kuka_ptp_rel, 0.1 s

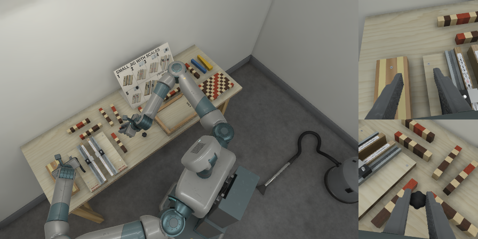R joints 97 31 -102 128 -131 78 91, 616 -62 135, 63 14 -76, 23 -97 1, 27. L joints 107 50 -117 103 -112 42 47, 755 269 133, 61 -22 -77, -33 -94 0, 56. Torso joints 696. Base. Camera 10 328 1472, 23 -42 -88, -85 -52 2

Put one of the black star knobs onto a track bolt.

R: PTP_REL {A1 -0.59, A2 -3.52, A3 0.38, A4 -2.54, A5 0.04, A6 0.96, A7 1.69}
R: GRIP(20.0)
L: PTP_REL {A1 -0.01, A2 0.00, A3 -0.01, A4 0.02, A5 -0.05, A6 -0.01, A7 0.04}
